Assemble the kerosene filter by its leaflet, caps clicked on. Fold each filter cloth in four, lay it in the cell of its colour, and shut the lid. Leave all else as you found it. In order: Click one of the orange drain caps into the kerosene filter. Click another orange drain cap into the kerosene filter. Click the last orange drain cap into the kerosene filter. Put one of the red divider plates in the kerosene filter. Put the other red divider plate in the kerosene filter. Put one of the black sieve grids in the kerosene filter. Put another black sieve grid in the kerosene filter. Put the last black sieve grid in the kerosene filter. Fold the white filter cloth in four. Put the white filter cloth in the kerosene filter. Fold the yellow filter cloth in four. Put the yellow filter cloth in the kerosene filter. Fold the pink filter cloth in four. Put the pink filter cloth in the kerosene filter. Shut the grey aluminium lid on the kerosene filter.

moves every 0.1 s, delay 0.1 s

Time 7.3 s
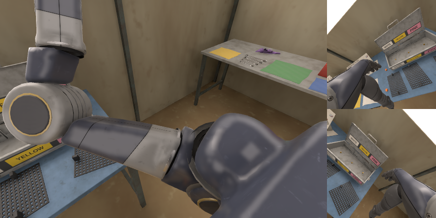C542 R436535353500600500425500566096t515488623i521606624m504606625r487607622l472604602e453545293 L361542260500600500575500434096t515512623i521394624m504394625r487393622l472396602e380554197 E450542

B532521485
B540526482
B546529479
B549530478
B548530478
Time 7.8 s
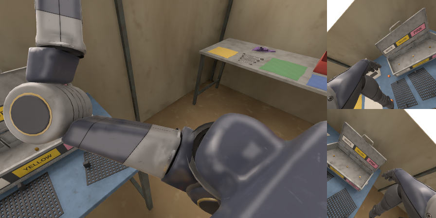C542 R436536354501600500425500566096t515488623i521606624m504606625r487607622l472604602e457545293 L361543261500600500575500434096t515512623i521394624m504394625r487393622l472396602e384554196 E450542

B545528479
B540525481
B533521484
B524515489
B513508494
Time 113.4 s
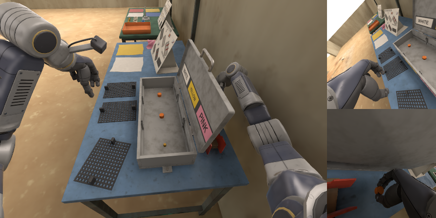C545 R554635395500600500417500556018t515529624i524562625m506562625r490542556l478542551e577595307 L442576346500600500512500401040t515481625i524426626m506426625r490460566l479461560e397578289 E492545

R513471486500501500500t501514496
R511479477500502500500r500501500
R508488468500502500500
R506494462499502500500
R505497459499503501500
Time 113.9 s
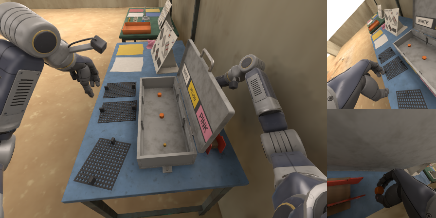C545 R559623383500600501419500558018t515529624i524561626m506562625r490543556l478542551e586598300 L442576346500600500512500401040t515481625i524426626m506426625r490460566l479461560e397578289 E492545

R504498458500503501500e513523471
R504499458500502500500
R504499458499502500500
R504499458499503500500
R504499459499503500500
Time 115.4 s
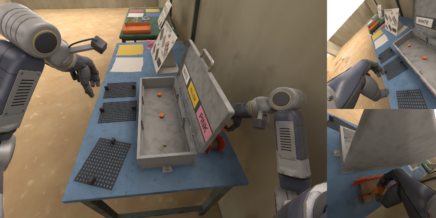C545 R563622339500600500426500567018t515529624i524561625m506562625r490543556l478542551e590622267 L442576346500600500512500401040t515481625i524426626m506426625r490460566l479461560e397578290 E492545

B496500500
B484501500
B468502500
B455502501
B448502501
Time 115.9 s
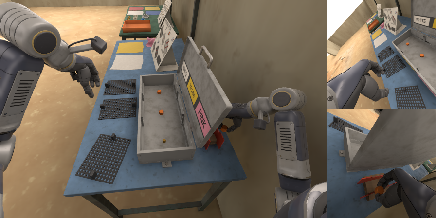C545 R563623338500600499426500567018t516529624i524562625m506562625r490543556l478542551e590622267 L442576345500600499512499401040t515481625i524426626m506426625r490460566l479461560e397578289 E492545

B450503501
B459503500
B474501500
B490500500
Rt501514496i499491497m500495499
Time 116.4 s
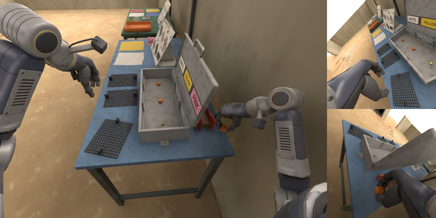C545 R563622340500600501426500567018t516529624i524562625m506562625r490543556l478542551e590622270 L441576347500600500512500401040t515481625i524426626m506426625r490460566l479461560e397579292 E492545

hold
hold
hold
hold
hold
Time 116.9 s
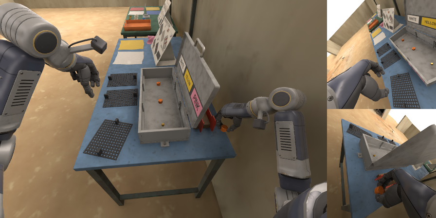C545 R563622339500600500426500567018t515529624i524561625m506562625r490543556l478542551e590622267 L442576346500600500512500401040t515481625i524426626m506426625r490460566l479461560e397578290 E492545

hold
hold
hold
R498499495500501500500
R495499491500503500500
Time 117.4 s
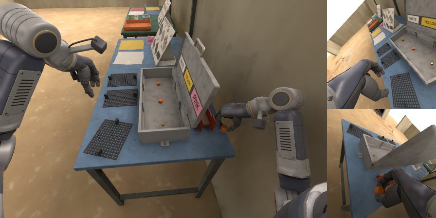C545 R563623339500600500426500567018t515529624i524561625m506562625r490543556l478542551e590622267 L442576346500600500512500401040t515481625i524426626m506426625r490460566l479461560e397578289 E492545

R489499486500505500500
R484499481500507500500
R479499475500509500500
R476499471500511500500
R472499473500512500500
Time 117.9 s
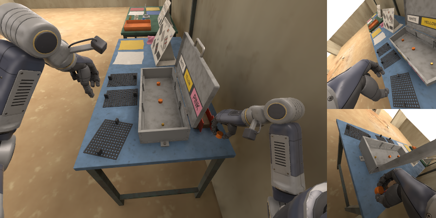C545 R555622330500600500435500576018t515529624i524561625m506562625r490543556l478542551e584627263 L442576346500600500512500401040t515481625i524426626m506426625r490460566l479461560e397578290 E492545

R468498478500513500500
R464498488500512500500
R461498497500511500500
R459498502500511500500
R459498505500511501500e497493528
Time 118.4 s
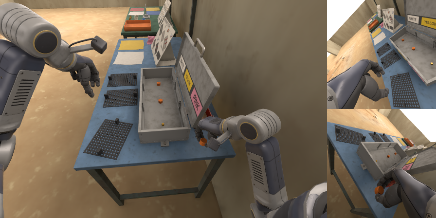C545 R536622323501600500454500589018t515529624i524561625m506562625r490543556l478542551e575632262 L442576346500600500512500401040t515481625i524426626m506426625r490460566l479461560e397578290 E492545

R461498510500511501500e497489533
R464498515500511500500
R469499522500510500500
R474500529500509501500
R477499534500508501500
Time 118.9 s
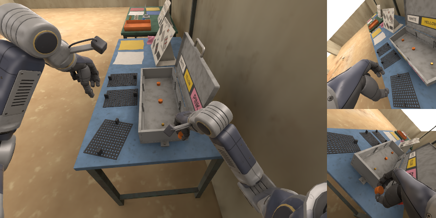C545 R516621333501600500473501596018t515529624i524561625m506562625r490543556l478542551e572626280 L442576346500600500512500401040t515481625i524426626m506426625r490460566l479461560e397579290 E492545

R478499535501508501500
R479500535501508500500
R480500536501508500500e486483525
R481502535500507500500e486483522
R483505534500506501500e486486517
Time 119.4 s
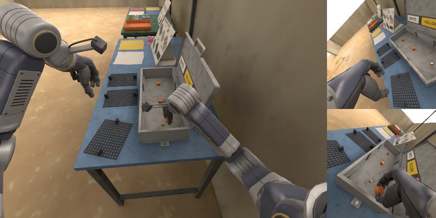C545 R506621351500600500486500599018t515529624i524561625m506562625r490543556l478542551e564617295 L442576346500600500512500401040t515481625i524426626m506426625r490460566l479461560e397578289 E492545

R488514532501504501500
R493522527501503500500
R497530518
R500534511
R502532504
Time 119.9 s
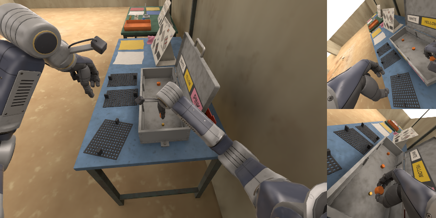C545 R500633367500600499494501600018t515529624i524561625m506562625r490543556l478542551e559614299 L442576346500600500512500401040t515481625i524426626m506426625r490460566l479461560e397579289 E492545

R502526501
R501518499
R500511499
R500505499
hold
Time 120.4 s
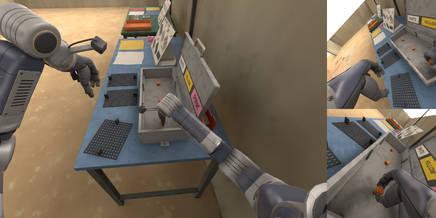C545 R500644368500600500494500600018t515529624i524561625m506562625r490543556l478542551e559619295 L442576346500600500512500401040t515481625i524426626m506426625r490460566l479461560e397579289 E492545

hold
hold
hold
R501499499
R501499500t502513496i498491497m500494497
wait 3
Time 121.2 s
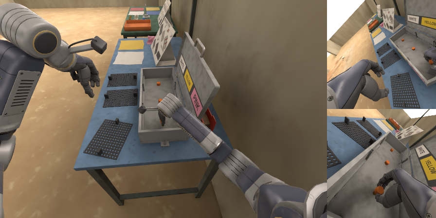C545 R500644368500600500493500600018t515528624i524561625m506562625r490543556l478542551e559619294 L442576346500600500512500401040t515481625i524426626m506426625r490460566l479461560e397579289 E492545

R501500499
R501501499
R501503498
R501504498
R501505499e503500500
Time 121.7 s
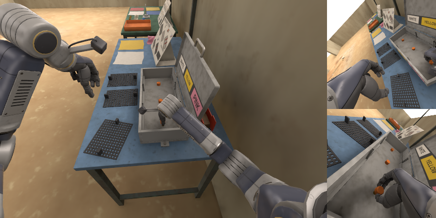C545 R500645368500600500493500600018t515528624i524561625m506562625r490543556l478542551e559619294 L442576346500600500512500401040t515481625i524426626m506426625r490460566l479461560e397579289 E492545

R501506499
R501506499
R501506499
R501505499
R501505499
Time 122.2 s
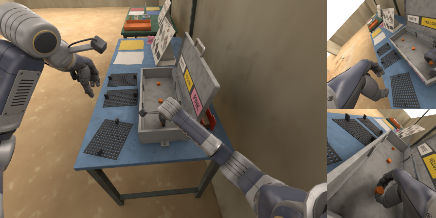C545 R500648368500600500493500600018t515528624i524561625m506562625r490543556l478542551e560620293 L442576346500600500512500401040t515481625i524426626m506426625r490460566l479461560e397578289 E492545

hold
R501501499
hold
R500500499
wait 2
Rt501511498i499494498m500497499
Rt500504500i500498500m500499500
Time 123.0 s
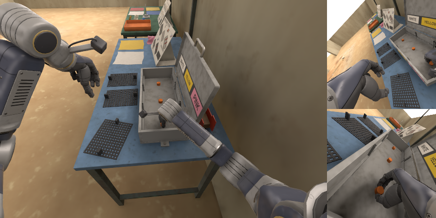C545 R500649368500600500493500600018t515528624i524561625m506562624r490543556l478542551e560621293 L442576346500600500512500401040t515481625i524426626m506426625r490460566l479461560e397578289 E492545

Rt500499500i500501500m500501500
Rt500498500i500502500m500502500
Rt500497500i500503500m500503500
Rt500496500i500504500m500504500
Ri500507500m500505500r500498503l500498504
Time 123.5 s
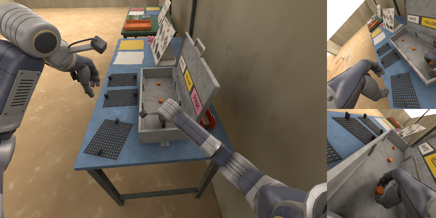C545 R500650368500600500493500600024t515525624i524564625m506565625r490543556l478542551e560621292 L442576346500600500512500401040t515481625i524426626m506426625r490460566l479461560e397578289 E492545

Rt500499500m500504500r500499503l500499503
Rm500503501r500498507l501498505
Rr500500504l501499503
Rm500501500r500500502
Rr500500502l500500502
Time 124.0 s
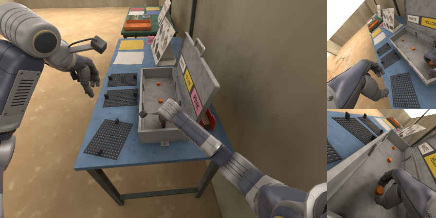C545 R500650368500600500493500600032t515523624i524570625m506570625r490541563l478539557e560621292 L442576346500600500512500401040t515481625i524426626m506426625r490460566l479461560e397578289 E492545

hold
R501498499r500500502l500500502
R501496499r500500502
R500493499l501500502
R500490499r500499501
R500489499r500499501
R500489499
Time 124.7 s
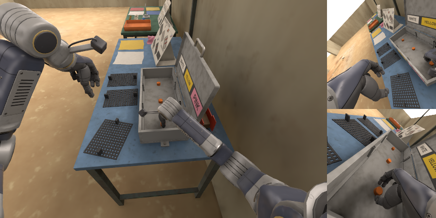C545 R500647368500600500493500600032t515523624i524570625m506570625r490541566l479539559e560620293 L442576346500600500512500401040t515481625i524426626m506426625r490460566l479461560e397578289 E492545

R500492499
R500495499
R500497498
hold
R501500499
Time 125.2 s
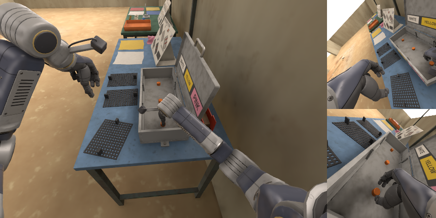C545 R500643368500600500493500600032t515523624i524570625m506570625r490540566l479539560e560619294 L442576346500600500512500401040t515481625i524426626m506426625r490460566l479461560e397578289 E492545

hold
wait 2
Rt500505500i500495500m500496500
hold
Rt500505500i500495500m500496500
Rt500505500i500495500m500495500
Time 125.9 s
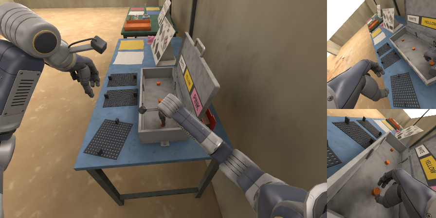C545 R500644368500600500493500600024t515528624i524566625m506567625r490540566l479539560e560619294 L442576346500600500512500401040t515481625i524426626m506426625r490460566l479461560e397578289 E492545

R500499499501500501500t500504500i500495500
Rt500504500i500495500m500495500
R501499499500500500500t500504500i500495500m500495500
Rt500504500i500495500m500495500
Rt500505500i500494500m500495500
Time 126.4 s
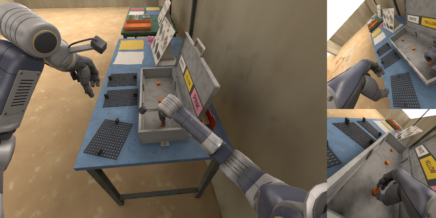C545 R500643368500600500493500600010t515534624i524559626m506559625r490540566l479539560e560619294 L442576346500600500512500401040t515481625i524426626m506426625r490460566l479461560e397578289 E492545

Rt500505500i500494500m500495500
Rt500505500i500494500m500495500
Rt500505500m500495500
Rt500502499i499497499m500499499
Rt500507497i499496498m500497498r500500499l500500499
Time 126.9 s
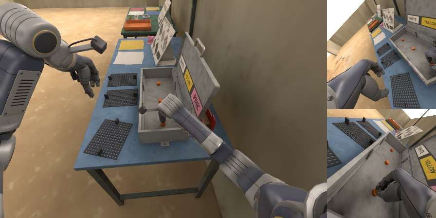C545 R500643368500600500493500600000t515541625i524551626m506552625r490540566l479539560e560619294 L442576346500600500512500401040t515481625i524426626m506426625r490460566l479461560e397578289 E492545

Rt501512496i498494498m499495498r500500497l500500497
Rl501500497
Rt501503499i499498499m500498500r500500497
Rr500500497l500500498
R500500499t501503499l500500498
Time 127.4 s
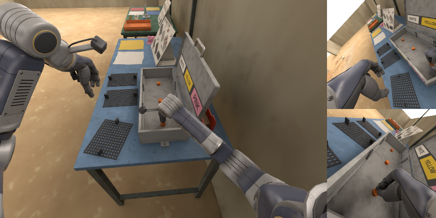C545 R500643368500600500493500600000t515542624i523549625m506551625r490540563l479539557e560619294 L442576346500600500512500401040t515481625i524426626m506426625r490460566l479461560e397578289 E492545

R500501499r500501498l500501498
R500502499
R500503499i501501500
R500504499
R501504499t501504499
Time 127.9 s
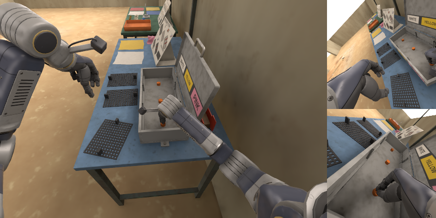C545 R500645368500600500493500600000t514541624i523548625m506550625r490541560l479540554e560620294 L442576346500600500512500401040t515481625i524426626m506426625r490460566l479461560e397578289 E492545

R501504499
R501506499t501508497i500499499m500497498l500500501
R501508500t501513495i499497498m500495497r500501499l500500499
R501510500t501514495r500501498
R501511500t502516495i498496498m499496498l500501498
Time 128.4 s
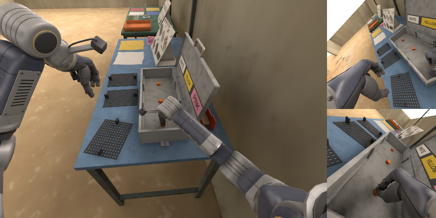C545 R500646368499600501493499600000t514541624i523547624m507549624r490541560l478540554e560620294 L442576346500600500512500401040t515481625i524426626m506426625r490460566l479461560e397579290 E492545

R502513500r500501498l500501498
R502514500t503515495i499497498r499501498l500501498
R502515500t503512496i499498499m500497499
R502516501
Rt502511496i500499499l501500500
Rt503512496i500498499
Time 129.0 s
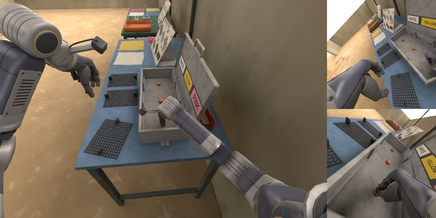C545 R499646369499600501493499600000t513541624i523546624m506549624r490542557l478542552e559620295 L442576347500600500512500401040t515481625i524426626m506426625r490460566l479461560e397579291 E492545

Ri500499499
R502516500499500499500
Rr500500501
Rl500499501
R502515500
R502514500
R502511500
R502507500
R502502500
R502498499
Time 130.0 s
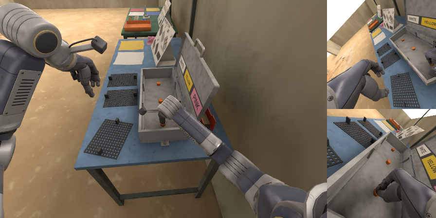C545 R500645369499600500493500600000t514541624i523546624m506549624r490542558l478541553e559620295 L442576347500600500512500401040t515481625i524426626m506426625r490460566l479461560e397579290 E492545

R501495499t502512496e502496503
R501494499t502510497i499499499
R501495498
hold
Rt502511496
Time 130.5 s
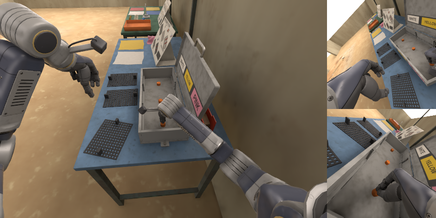C545 R500644368500600500493500600000t514541624i523547624m506550625r490542558l478541553e560619294 L442576346500600500512500401040t515481625i524426626m506426625r490460566l479461560e397578289 E492545

Rt502506499i500501500m500499500r500500499l500501499
Rt502504499i501502500m499500500r500499501l501500501
Rt501503499i501502500r500499503l501499503
Rr500499504l501499504
Rm500499500r500499503
Rm501499500
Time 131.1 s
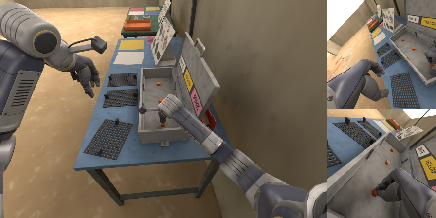C545 R500644368500600500493500600000t514541625i523548625m505550625r490541561l479540555e560619294 L442576346500600500512500401040t515481625i524426626m506426625r490460566l479461560e397578289 E492545

Ri501502500r500500501
Rl500499501
Rr500500501
Rt500503499i501503501
Rr500500501
Rr500500501l501500501
hold
Ri500501500
hold
hold
hold
hold
Rl500500499
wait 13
Ri501504501
Rt501500499i501506501m500503500l500500501
Rt500491500i502513502m500512500r500500501
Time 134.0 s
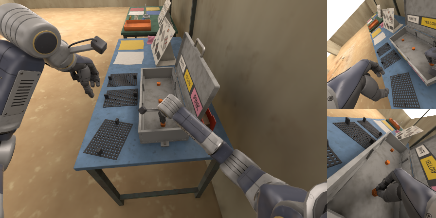C545 R500644368500600500493500600000t514540624i523548625m506550625r490541564l479539557e560619294 L442576346500600500512500401040t515481625i524426626m506426625r490460566l479461560e397579289 E492545

Rt500483500i502519501m501518500r500500502l500500502
Rt500484500i501520500m500516500
Ri499513498
Rt501497500
Rt501499500
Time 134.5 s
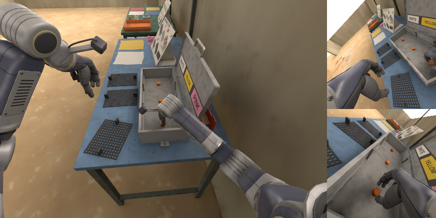C545 R500644368500600500493500600030t514524624i524568626m507569625r490541566l478539559e560619294 L442576346500600500512500401040t515481625i524426626m506426625r490460566l479461560e397579289 E492545

hold
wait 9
R500501499
R500503499
R501504499
R501505499
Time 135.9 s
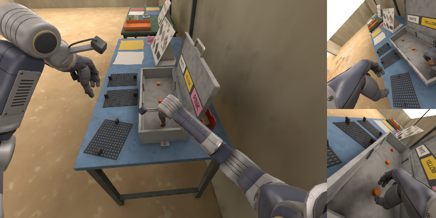C545 R500645368500600500493500600032t515523624i524570626m506570625r490541566l478539559e560619294 L442576346500600500512500401040t515481625i524426626m506426625r490460566l479461560e397579289 E492545

R501507499
R500507499
R500506499
R500504499
R501502499
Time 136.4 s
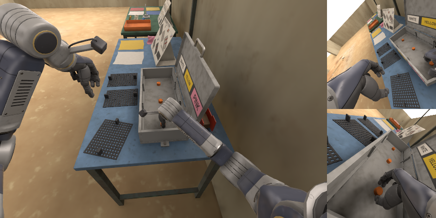C545 R500648368500600500493500600032t515523624i524570626m506570625r490541566l478539559e560621293 L442576346500600500512500401040t515481625i524426626m506426625r490460566l479461560e397579289 E492545

R501501499
hold
hold
Rt500502500i500497500m500498500
Rt500505500i500494500m500495500
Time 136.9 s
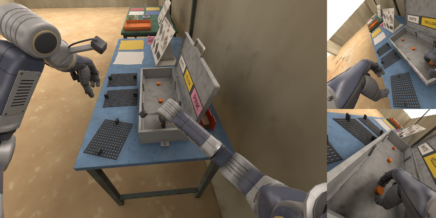C545 R500649368500600500493500600032t515523624i524570626m506570625r490541566l478539559e560621292 L442576346500600500512500401040t515481625i524426626m506426625r490460566l479461560e397579289 E492545

Ri500494500
Rt500504500i500494500m500495500
Rt500504500i500494500m500495500
Rt500499500i500496500m500495500
Rt500503499i500498499m500499499
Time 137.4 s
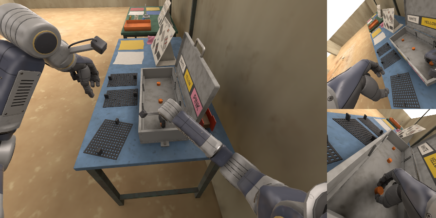C545 R500649368500600500493500600021t515527625i524563626m507564626r490541566l478539559e560621292 L442576346500600500512500401040t515481625i524426626m506426625r490460566l479461560e397579289 E492545

Rt501505499r500500498l501500498
Rr500500497
Ri499497499m500498499l501500497
Rt500504499r500500497
Rl500501498
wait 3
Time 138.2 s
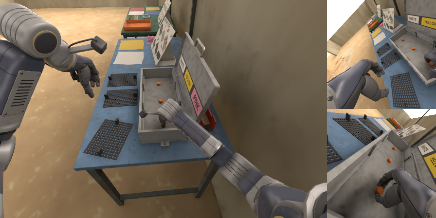C545 R500649368500600500493500600021t515528624i524563626m507564625r490541561l479540555e560621292 L442576346500600500512500401040t515481625i524426626m506426625r490460566l479461560e397579289 E492545

hold
R500498499
R500497499
hold
R501497499
R501496499
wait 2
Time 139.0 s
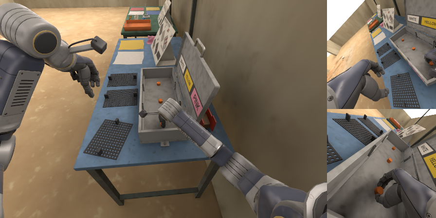C545 R500649368500600500493500600021t515528624i524563626m507564625r490541561l479540555e560621292 L442576346500600500512500401040t515481625i524426626m506426625r490460566l479461560e397579289 E492545

hold
R500499499t500503500i500498500m500499500
Rt500501500i500499500m500499500
Rt500499500i500501500m500501500
Rt500498500i500503500m500503500
R501496499t500496500i500504500m500504500
R501491499
R501484498t500499500i500504500m500502500r500500502l500500502
R500476497
